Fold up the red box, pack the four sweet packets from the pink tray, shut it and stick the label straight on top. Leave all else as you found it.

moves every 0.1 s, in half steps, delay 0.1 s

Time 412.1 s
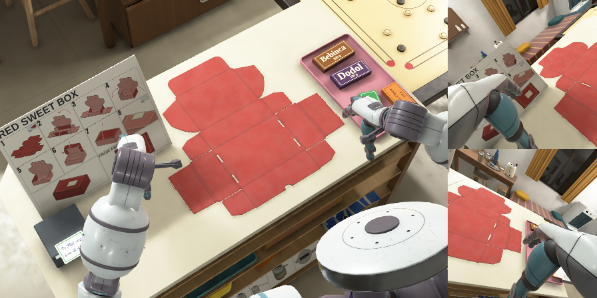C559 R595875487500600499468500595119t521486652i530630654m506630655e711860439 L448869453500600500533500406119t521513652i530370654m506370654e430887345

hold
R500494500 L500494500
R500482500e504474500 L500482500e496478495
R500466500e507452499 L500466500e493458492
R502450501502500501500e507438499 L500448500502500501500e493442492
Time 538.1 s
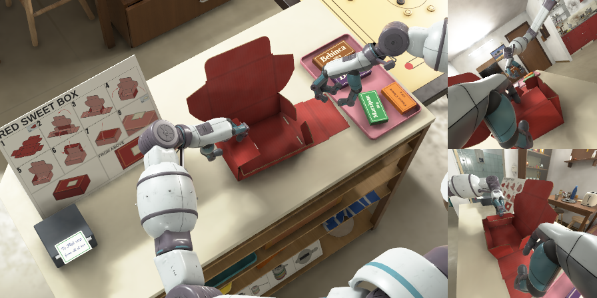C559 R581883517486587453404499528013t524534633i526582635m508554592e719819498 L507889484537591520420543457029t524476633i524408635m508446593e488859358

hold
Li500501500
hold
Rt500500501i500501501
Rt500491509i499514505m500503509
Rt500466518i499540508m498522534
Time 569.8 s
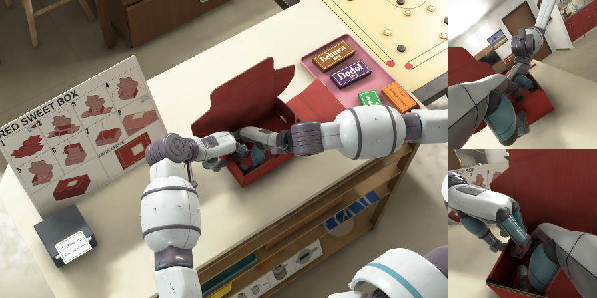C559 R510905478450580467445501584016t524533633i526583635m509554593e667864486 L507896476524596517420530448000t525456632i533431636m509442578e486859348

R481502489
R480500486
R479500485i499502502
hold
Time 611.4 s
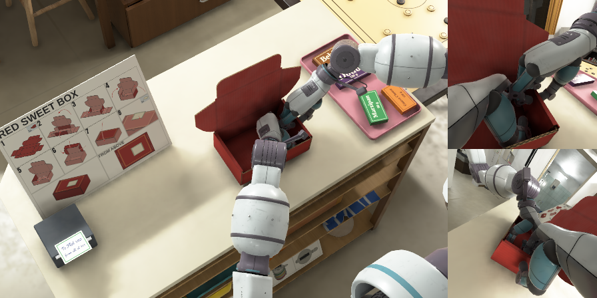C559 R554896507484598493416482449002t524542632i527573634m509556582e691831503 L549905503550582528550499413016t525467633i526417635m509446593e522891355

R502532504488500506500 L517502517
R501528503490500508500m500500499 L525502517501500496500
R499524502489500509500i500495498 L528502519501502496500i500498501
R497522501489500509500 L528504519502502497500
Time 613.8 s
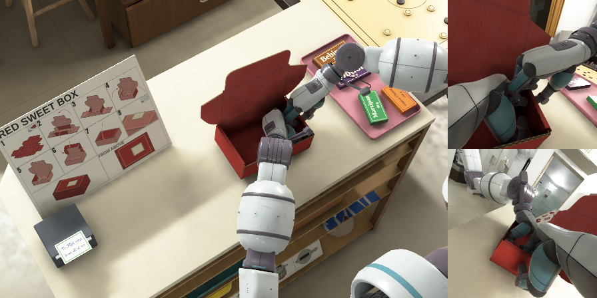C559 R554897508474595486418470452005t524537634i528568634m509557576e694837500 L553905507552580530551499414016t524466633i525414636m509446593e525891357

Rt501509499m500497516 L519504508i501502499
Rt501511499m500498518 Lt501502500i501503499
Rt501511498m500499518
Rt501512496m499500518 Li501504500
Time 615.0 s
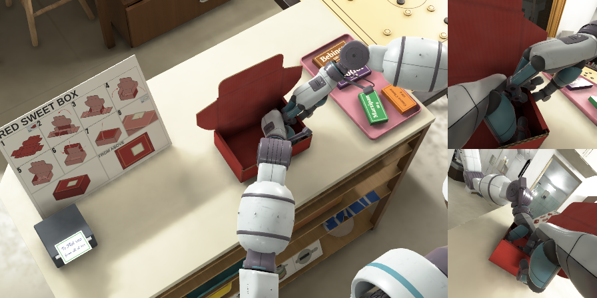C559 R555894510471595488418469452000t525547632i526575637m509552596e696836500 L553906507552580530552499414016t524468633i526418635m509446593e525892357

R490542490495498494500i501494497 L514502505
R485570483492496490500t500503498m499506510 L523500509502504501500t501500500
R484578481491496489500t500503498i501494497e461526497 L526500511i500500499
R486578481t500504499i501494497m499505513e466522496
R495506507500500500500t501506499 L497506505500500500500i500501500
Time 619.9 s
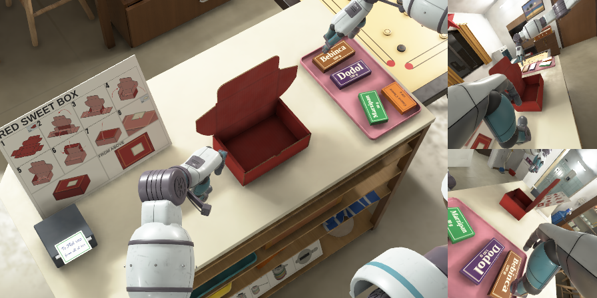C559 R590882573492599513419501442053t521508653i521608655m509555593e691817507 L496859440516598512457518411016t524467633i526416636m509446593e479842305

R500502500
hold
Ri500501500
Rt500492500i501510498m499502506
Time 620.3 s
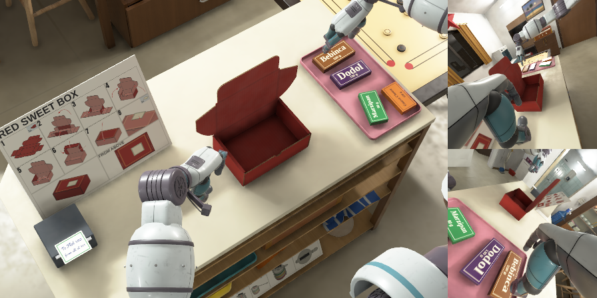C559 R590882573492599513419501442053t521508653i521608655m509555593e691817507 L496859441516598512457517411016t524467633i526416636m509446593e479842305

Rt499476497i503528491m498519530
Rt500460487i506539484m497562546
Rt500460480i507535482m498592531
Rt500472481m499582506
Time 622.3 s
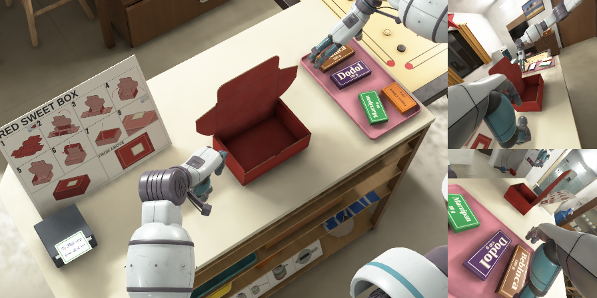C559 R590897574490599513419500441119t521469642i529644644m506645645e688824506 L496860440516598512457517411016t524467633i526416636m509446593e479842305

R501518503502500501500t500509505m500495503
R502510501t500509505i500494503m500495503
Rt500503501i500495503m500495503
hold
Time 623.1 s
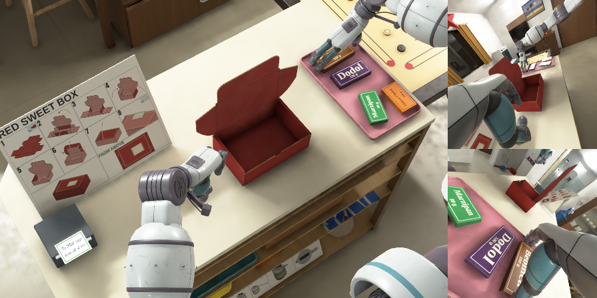C559 R590900575490598514419500441119t521478648i529635651m506636651e687825505 L496859440516598512457517411016t524467633i526416636m509446593e479842305

R500512500m500501500
R500512500m500501500
hold
R500504500
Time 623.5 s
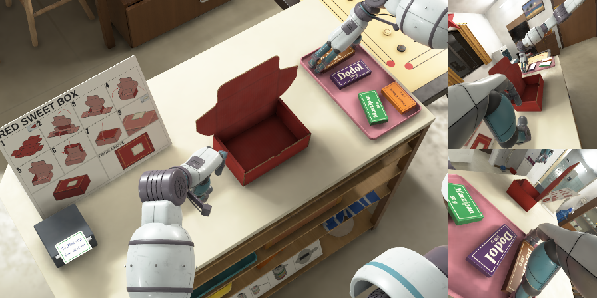C559 R590903575490598514419500441119t521481649i530635651m506636651e687826505 L496860440516598512457517411016t524467633i526416636m509446593e479842305

R500502500t500499500i500499500m500499500
Rt500503502i500495503m500496502
Rt500506504i500492504m500493503
Rt500509504i500495502m500490503
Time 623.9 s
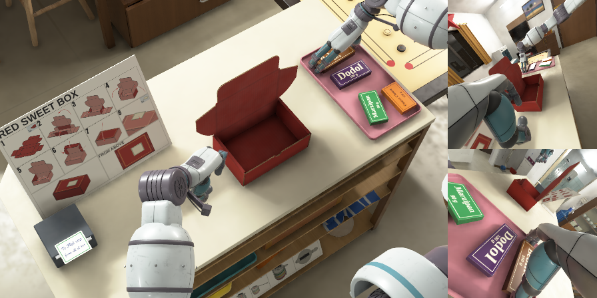C559 R590903575490598514419500441119t521481649i530635652m506634652e687826505 L496859440516598512457517411016t524467633i526416636m509446593e479842305

Rt501502501m500501500
Rt501509502i500492503m500503499
hold
Ri500494502m500499500
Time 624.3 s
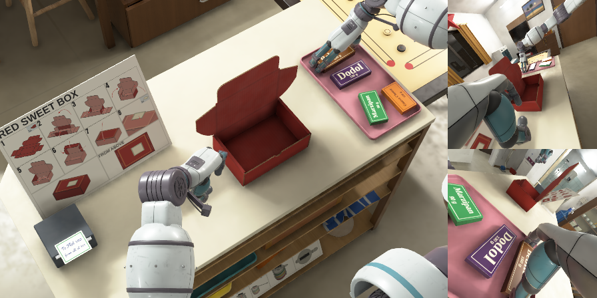C559 R590902574489598514419499441119t521480649i530633652m506632653e687826505 L496860440516598512457518411016t524467633i526416636m509446593e479842305

Rt500508502
hold
L500500500
Ri500491503
R500502500t499508502m500499500
R500494500t499510502i500490503
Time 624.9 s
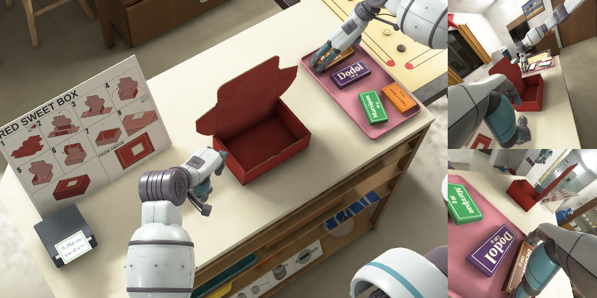C559 R590902575489598513419499441119t521482650i530634652m506631653e687826505 L496859440516598512457518411016t524467633i526416636m509446593e479842305

R498482499t500511503m500498500
R495458497t500512503i499489504
R490436490e514468507
R485422483t500514504i500492503m500497501e519462508
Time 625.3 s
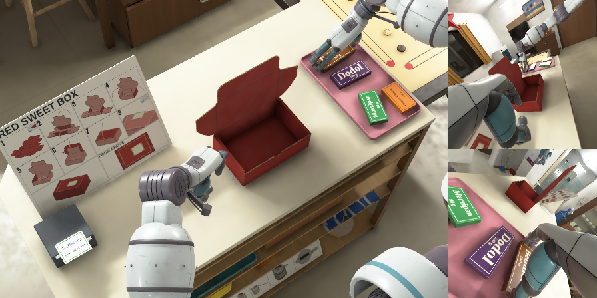C559 R589897574490598514419500441119t521487651i530627655m506630653e689823506 L496860441516598512457517411016t524467633i526416636m509446593e479842305

R482422470t500516504i500490501m500490501e523464506
R485436448t500514503i500489500m500490501
R493458447t500495499i500506498m500497500
R498484467t500490498i500509497
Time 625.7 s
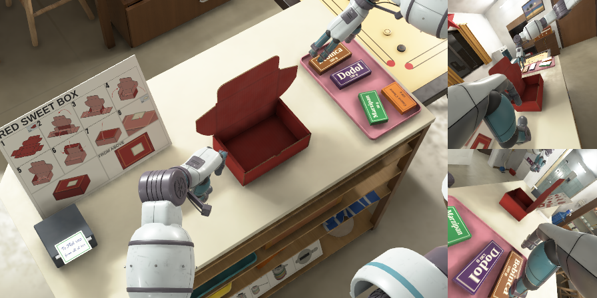C559 R586882566490598515419501441091t521505656i530612658m506620654e696817506 L496860440516598512457518411016t524467633i526416636m509446593e479842305

hold
hold
hold
hold
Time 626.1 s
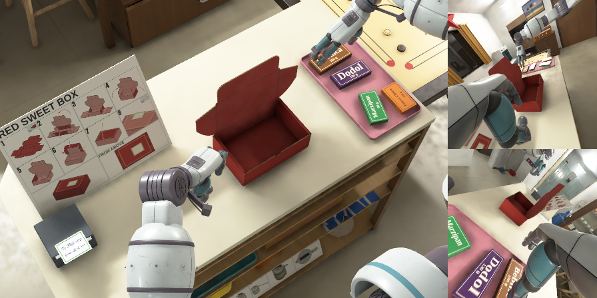C559 R586881564490598514419500441108t521494654i530622655m506622654e696817506 L496860440516598512457517411016t524467633i526416636m509446593e479842305

hold
R504500498500506500500t500502500i500498500m500497501
R504502498500514500500t500505500i500495500m500493501
R508504496498526499500t500508500i500492500m500490500
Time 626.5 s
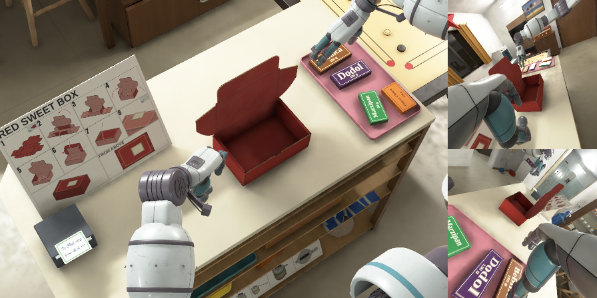C559 R586881564490598514418500443105t521495654i530621655m506621655e698817505 L496859440516598512457518411016t524467633i526416636m509446593e479842305

R511506495498534499500t500510500i500490500m500489500
R513506492497540501500t500510500i500490500m500495500
R513506492497540501500t500503500i500497500m500496500
R512506494497540501500t500502500i500497500m500496500e543486491
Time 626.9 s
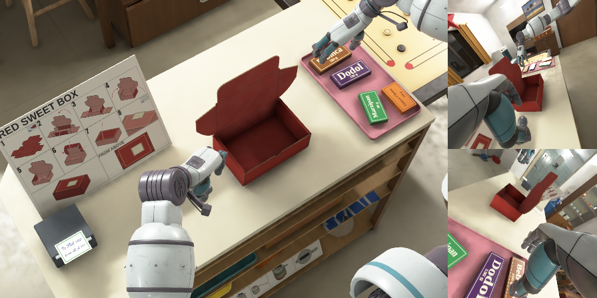C559 R588883563495599514406500465082t521507654i530609655m506610655e706817503 L496859440516598512457518411016t524467633i526416636m509446593e479842305

R511506495500540500500t500502500i500498500
R510506492500540500500
R512506494497540501500t500499500i500501500
R512506494497540501500t500504500i500497500m500498500
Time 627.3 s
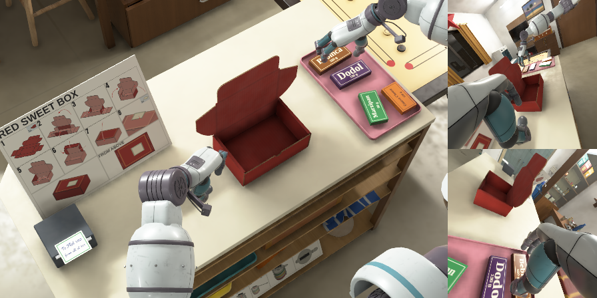C559 R591884562500599514400501493078t521508654i530607655m506606655e713814502 L496859440516598512457518411016t524467633i526416636m509446593e479842305

R512506494498540499500t500499500i500500499m500500499
R510506492500538500500t500500499m500500499
R511506495500540500500t500507500i500496500m500498500
R512506496497540501500t500501499i500500501m500501500
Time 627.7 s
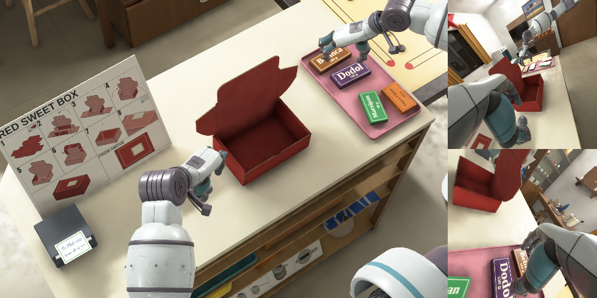C559 R593885560504599512402501521077t521509653i530607654m506606654e718813500 L496859440516598512457518411016t524467633i526416636m509446593e479842305

R511506495497540501500m500501500e509494497
R512506496498540499500t500497500i500502500
R512508494498540499500
R512508494498540499500
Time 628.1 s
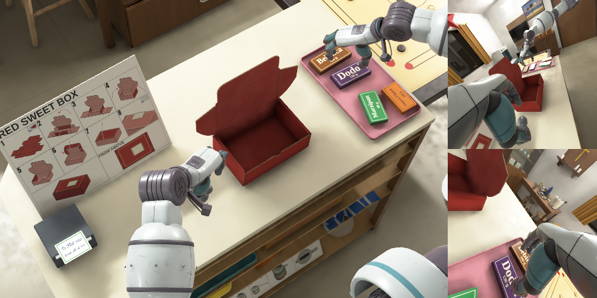C559 R596886559507599509412502548076t521510653i530606655m506606654e719812499 L496859440516598512457517411016t524467633i526416636m509446593e479842305

R512506496498540499500
R511504498498540499500
R512506496498540499500
R512508494499538497500
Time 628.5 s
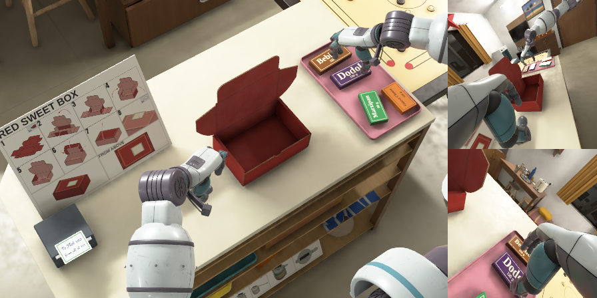C559 R598888558509599505429503570076t521510653i530606655m506606654e719814499 L496859440516598512457517411016t524467633i526416636m509446593e479842305

R511508495499538497500e491504503
R507504497499530497500
R506502499498520499500
R504504498498510499500
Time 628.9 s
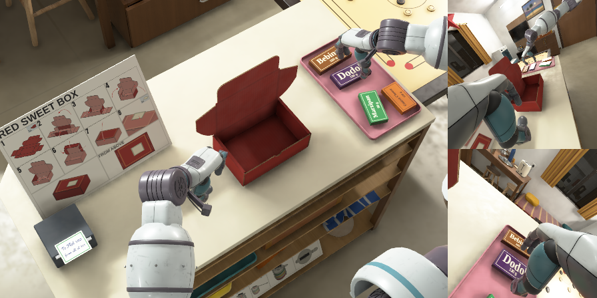C559 R600889558511599501448505585076t521510653i530606655m506606654e718815499 L496859440516598512457517411016t524467633i526416636m509446593e479842305

hold
hold
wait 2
R500498500
R502498501
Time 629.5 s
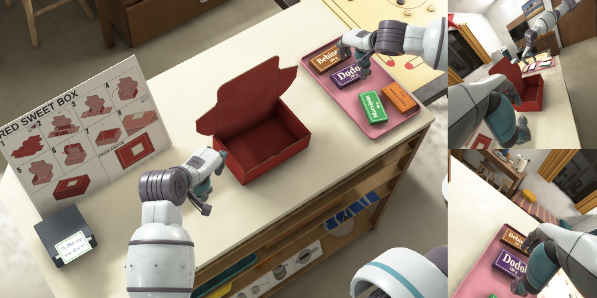C559 R601889557512599501450505587076t521510653i530606655m506606654e718815499 L496859440516598512457517411016t524467633i526416636m509446593e479842305

hold
hold
hold
R501508498502500501500
R502518497503500502500
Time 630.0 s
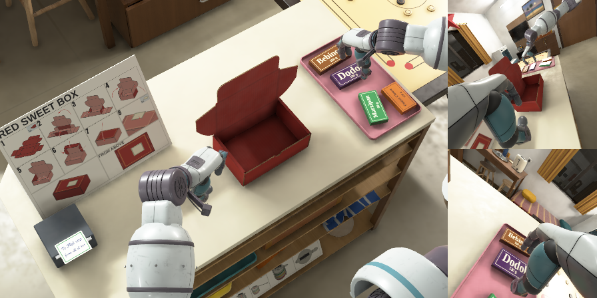C559 R601889557511599501450505587076t521510653i530606655m506606654e718815499 L496859440516598512457517411016t524467633i526416636m509446593e479842305

R505534493505500503500
R506542492508498503500
R505546493506498502500
R501538498503500502500
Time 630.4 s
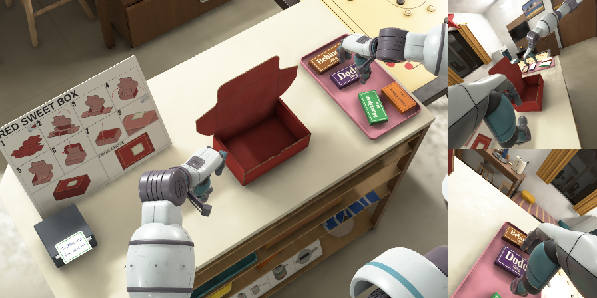C559 R602896556510599505449501586076t521510653i530606655m506606654e719819498 L496860440516598512457517411016t524467633i526416636m509446593e479842305

R500528500
R500518500
R500508500
hold
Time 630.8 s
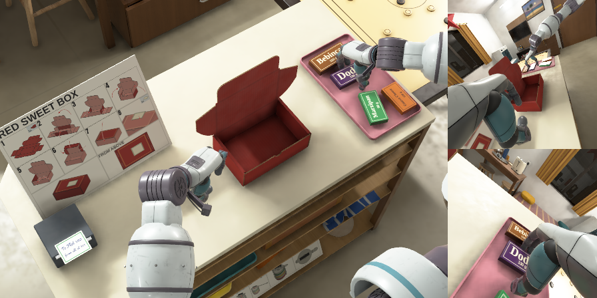C559 R602901556509599505450500586076t521510653i530606655m506606654e719821497 L496859440516598512457517411016t524467633i526416636m509446593e479842305

hold
Rt500504500i500497500m500497500
R500502500t500507500i500494500m500493500
Rt500510500i500491500m500490500
Rt500511500i500489500m500494500
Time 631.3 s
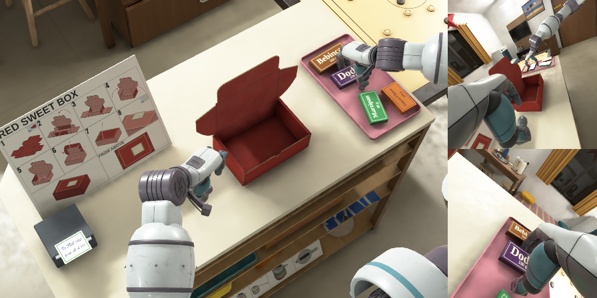C559 R602901556509599505450500586067t521514653i530602655m506602654e719821497 L496859440516598512457517411016t524467633i526416636m509446593e479842305

Rt500510500i500489500m500503500
Rt500498500i501500500m499500500
Rt500503499i500497499m500496500
Rt501510498i500493498m500492499
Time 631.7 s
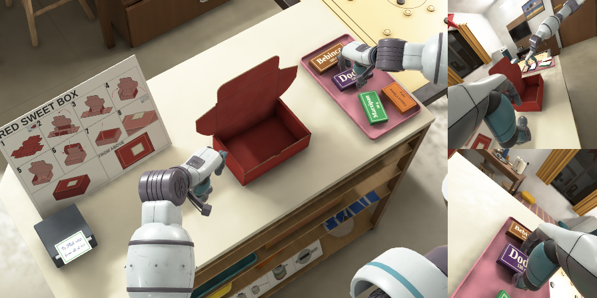C559 R602901556509599505450500586057t521521653i530595655m506599654e719821497 L496859440516598512457517411016t524467633i526416636m509446593e479842305

Rt501517497i500488498m500492499
hold
Rt501517497i500487498m500493499
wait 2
R500490500t501518497
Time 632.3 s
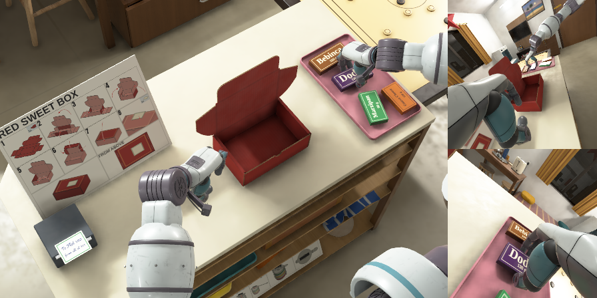C559 R602901556509599505450500586050t521523653i530593654m506594654e719821497 L496859440516598512457517411016t524467633i526416636m509446593e479842305

R501478498e502484504
R499458494
R498444489
R494428477500498500500
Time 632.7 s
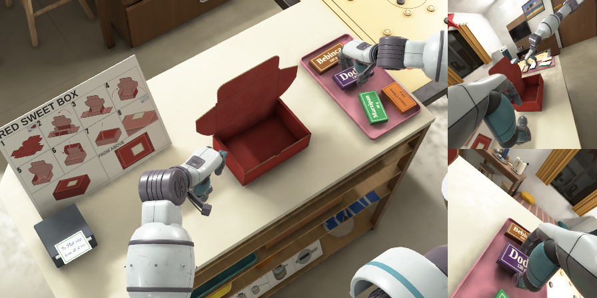C559 R602896556509599505450500586050t521523653i530593654m506594654e720818498 L496860441516598512457517411016t524467633i526416636m509446593e479842305

R491426467500494500500
R482438459500484500500
R476458454498474499500
R470474452498468499500e503482502
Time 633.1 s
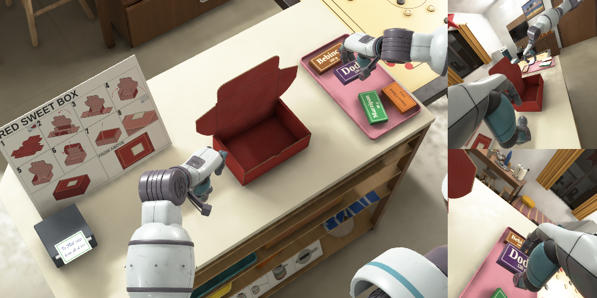C559 R599883549508599507443499582050t521523653i530593654m506594654e722814497 L496859440516598512457518411016t524467633i526416636m509446593e479842305

R469482454500464500500
R468484451500462500500
R468488448498460499500
R466484450497460501500
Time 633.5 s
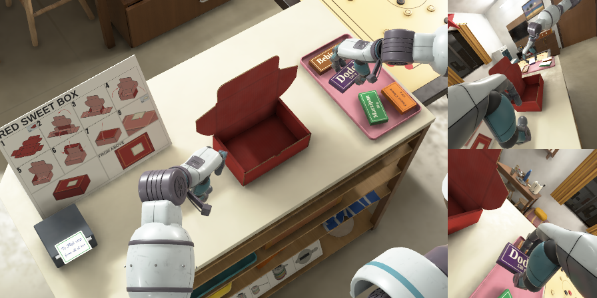C559 R593879539507599509425500566050t521523653i530593654m506594654e722812498 L496860440516598512457517411016t524467633i526416636m509446593e479842305

R466486450499462502500
R467486453499462502500
R466488450498460499500
R462488452498460499500e479490512
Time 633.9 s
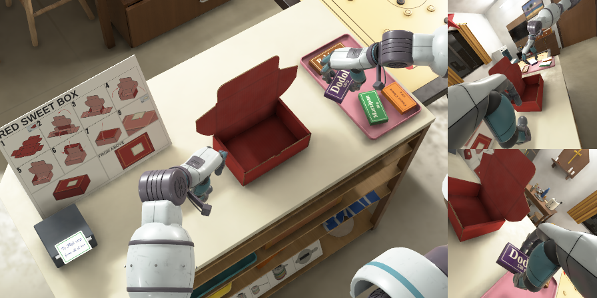C559 R586876529504599510409500543050t521523653i530593654m506594654e721811499 L496860440516598512457517411016t524467633i526416636m509446593e479842305

R458490452498462499500e474492513
R453492455498462499500e465496515
R449496458498462499500e457500517
R445500460499460497500e449504518
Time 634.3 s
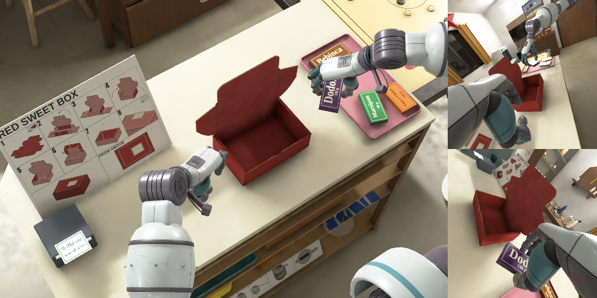C559 R575874519502599511401501513050t521523653i530593654m506594654e714810502 L496859440516598512457517411016t524467633i526416636m509446593e479842305

R443502463499462497500e443506519
R441500462499462497500e439504518
R440504461499462497500e437506517
R440500461501460498500
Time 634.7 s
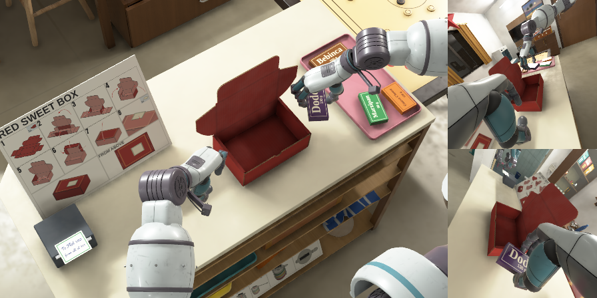C559 R565875512502599511401503489050t521523653i530593654m506594654e701811506 L496860440516598512457517411016t524467633i526416636m509446593e479842305

R441502462499462497500
R441502462499462497500
R440500461499462497500
R441504462499462497500e422506507
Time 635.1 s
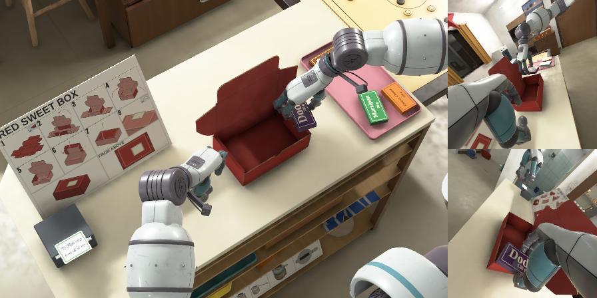C559 R553875504500599512408505462050t521523653i530593654m506594654e686813509 L496859440515598512457517411016t524467633i526416636m509446593e479842305

R445508467499466497500
R455524481501478498500
R467542492500488500500
R479556502
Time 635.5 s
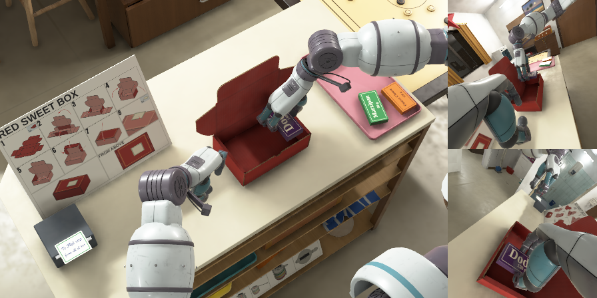C559 R542879499499599512417506444050t521523653i530593654m506594654e674816509 L496860440516598512457517411016t524467633i526416636m509446593e479842305

R487558505
R492556504e487522494
R496554499e492518494
R499550502
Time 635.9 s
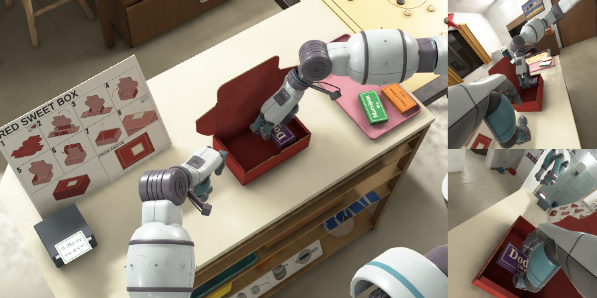C559 R540891500499599511418506443050t521523653i530593654m506594654e671822507 L496859441516598512457517411016t524467633i526416636m509446593e479841305

R501550498
R502540501
R500528500t502514498i499491499m500495499
R500512500t500505500i500497500m500498500
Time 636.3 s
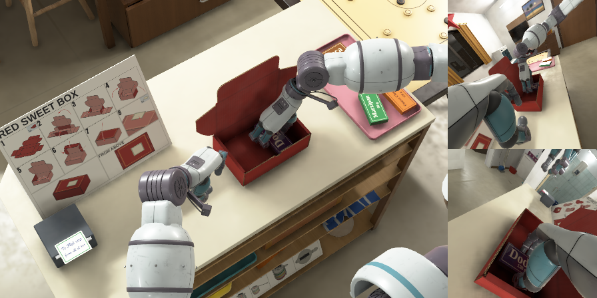C559 R540900500499599512418506443050t521523653i530593654m506594654e670826506 L496860440516598512457517411016t524467633i526416636m509446593e479842305

Rt500499500i501500500m500501500
Ri500501500
Ri500501500m500501500
Rt500500499i500502500m500501500
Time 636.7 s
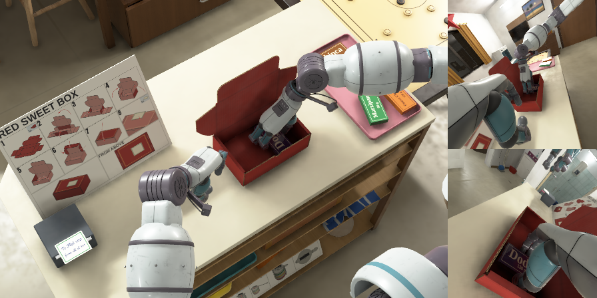C559 R540901500499599512418506443053t521520653i530594654m506595654e671826506 L496859440516598512457517411016t524467633i526416636m509446593e479842305

Rt500498500i500504500m500503500
Rt500495500i500506500m500505500
Ri500507500m500504500
Rt500498500i500506500
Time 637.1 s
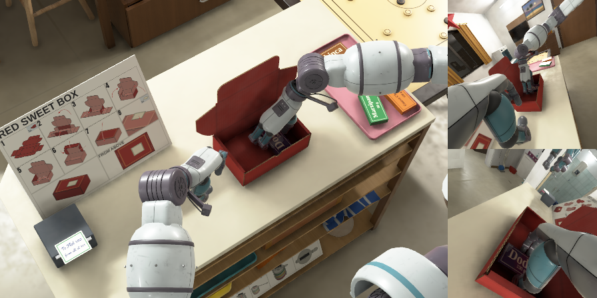C559 R540901500499599512418506443061t521517653i530598654m505599654e671826506 L496860440516598512457517411016t524467633i526416636m509446593e479842305

hold
hold
R500488500
R500472500
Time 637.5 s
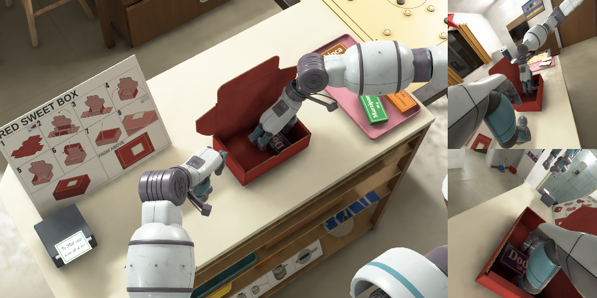C559 R540900499499599512418506443064t521517653i530602654m505600654e671826506 L496860440516598512457517411016t524467633i526416636m509446593e479842305

R500448500i500498500
R501432498t500498500i500499500m500502500e506464512
R508414496501502506500t500494500i500503500m500505500e523458513
R516410494500508510500t500494500i500505500m500506500e542462510
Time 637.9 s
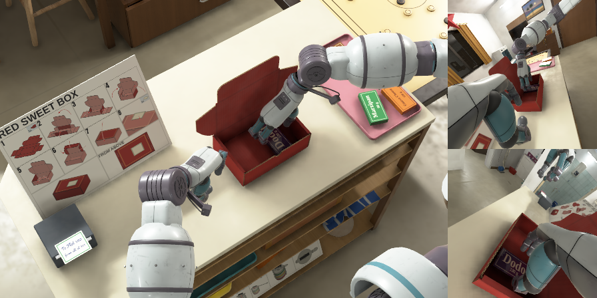C559 R540887499497599512417505444067t521515653i530602654m505602654e673820508 L496860440516598512457518411016t524467633i526416636m509446593e479842305

R530428502499516509500e558472504
R543450515498524506500e565478501
R556476529498532503500e574482498
R560488539499536502500e577484495
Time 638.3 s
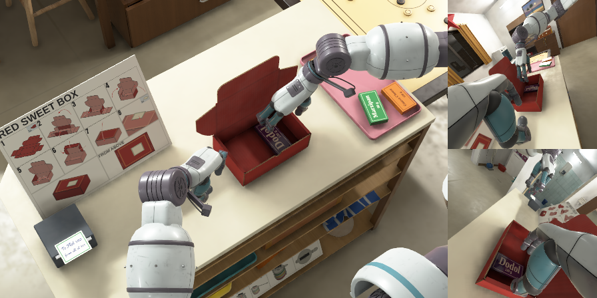C559 R548876501494599513409500458075t521511653i530606654m505606654e686815508 L496860440516598512457518411016t524467633i526416636m509446593e479842305

R563496543499538502500e576486492
R564496541500538500500
R565498540500538500500
R563494543500540500500
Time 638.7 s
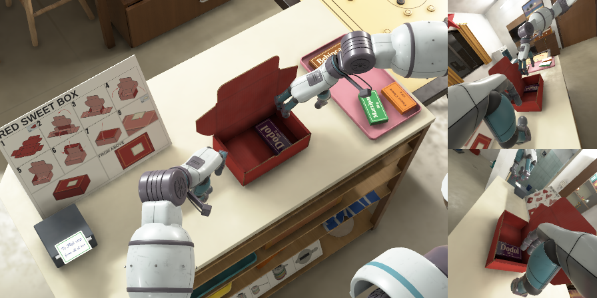C559 R561875510497599514401500483075t521511653i530606654m505606654e701812506 L496859440516598512457518411016t524467633i526416636m509446593e479842305

R564498544500540500500
R563496543500538500500
R558498547501538498500e552488485
R550504554501538498500e538490487
